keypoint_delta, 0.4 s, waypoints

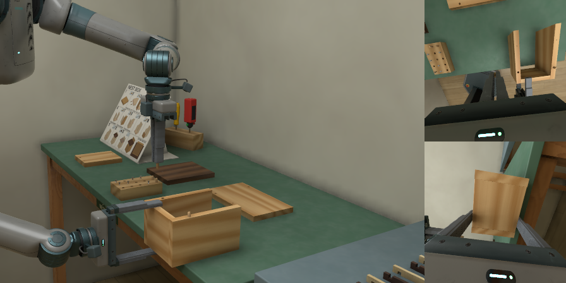R -129 538 1211, 85 1 53, -1 100 0, 119. L -140 393 1352, -1 100 0, 54 1 -84, 6. Base. Camera 599, 1 25 97, 100 -3 0

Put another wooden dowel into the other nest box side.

R500500499498507500502487501 L522520410498500505505501495 B500500500
